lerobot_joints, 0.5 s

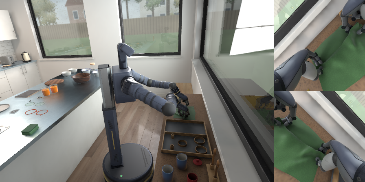R joints 67 49 -91 119 30 -81 92, 506 -191 12, 2 0 -100, 97 -25 2, 7, tips 17 40 119, 23 62 123, 6 62 122, -10 40 62, -21 40 55. L joints 55 19 -66 89 38 -64 29, 582 -20 13, 2 -1 -100, -82 57 -2, 7, tips 17 -40 120, 23 -62 124, 6 -61 122, -9 -40 62, -21 -40 56. Torso joints 648. Base. Camera -25 -1355 768, 12 92 -37, 99 -15 -7
{"right_j1.pos": 67.4, "right_j2.pos": 49.4, "right_j3.pos": -91.1, "right_j4.pos": 119.1, "right_j5.pos": 29.6, "right_j6.pos": -80.6, "right_j7.pos": 92.2, "right_grip.pos": 7, "right_thumb_x.pos": 16.8, "right_thumb_y.pos": 40.3, "right_thumb_z.pos": 119.5, "right_index_x.pos": 23.0, "right_index_y.pos": 62.3, "right_index_z.pos": 123.1, "right_middle_x.pos": 5.9, "right_middle_y.pos": 61.9, "right_middle_z.pos": 122.4, "right_ring_x.pos": -10.1, "right_ring_y.pos": 40.1, "right_ring_z.pos": 61.8, "right_little_x.pos": -21.1, "right_little_y.pos": 40.1, "right_little_z.pos": 55.3, "left_j1.pos": 54.6, "left_j2.pos": 19.0, "left_j3.pos": -66.4, "left_j4.pos": 89.4, "left_j5.pos": 38.4, "left_j6.pos": -64.3, "left_j7.pos": 29.0, "left_grip.pos": 7, "left_thumb_x.pos": 16.7, "left_thumb_y.pos": -40.1, "left_thumb_z.pos": 119.6, "left_index_x.pos": 22.7, "left_index_y.pos": -62.4, "left_index_z.pos": 123.5, "left_middle_x.pos": 6.2, "left_middle_y.pos": -60.9, "left_middle_z.pos": 122.1, "left_ring_x.pos": -9.4, "left_ring_y.pos": -39.8, "left_ring_z.pos": 61.5, "left_little_x.pos": -20.7, "left_little_y.pos": -39.7, "left_little_z.pos": 55.5, "t1.pos": 647.7, "forward.pos": 0.0, "left.pos": 0.0, "turn_left.pos": 0.0}

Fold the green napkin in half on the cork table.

{"right_j1.pos": 66.9, "right_j2.pos": 49.4, "right_j3.pos": -91.5, "right_j4.pos": 119.6, "right_j5.pos": 27.7, "right_j6.pos": -81.0, "right_j7.pos": 93.1, "right_grip.pos": 8, "right_thumb_x.pos": 15.5, "right_thumb_y.pos": 35.3, "right_thumb_z.pos": 122.7, "right_index_x.pos": 23.1, "right_index_y.pos": 57.9, "right_index_z.pos": 123.6, "right_middle_x.pos": 5.9, "right_middle_y.pos": 58.2, "right_middle_z.pos": 123.1, "right_ring_x.pos": -10.0, "right_ring_y.pos": 41.0, "right_ring_z.pos": 57.3, "right_little_x.pos": -21.4, "right_little_y.pos": 41.1, "right_little_z.pos": 51.8, "left_j1.pos": 53.9, "left_j2.pos": 19.6, "left_j3.pos": -66.3, "left_j4.pos": 90.0, "left_j5.pos": 37.8, "left_j6.pos": -63.4, "left_j7.pos": 29.3, "left_grip.pos": 8, "left_thumb_x.pos": 15.5, "left_thumb_y.pos": -34.8, "left_thumb_z.pos": 122.7, "left_index_x.pos": 23.0, "left_index_y.pos": -57.7, "left_index_z.pos": 123.9, "left_middle_x.pos": 6.2, "left_middle_y.pos": -56.9, "left_middle_z.pos": 123.7, "left_ring_x.pos": -10.3, "left_ring_y.pos": -40.7, "left_ring_z.pos": 57.5, "left_little_x.pos": -21.0, "left_little_y.pos": -40.6, "left_little_z.pos": 52.1, "t1.pos": 647.6, "forward.pos": 0.0, "left.pos": 0.0, "turn_left.pos": 0.0}
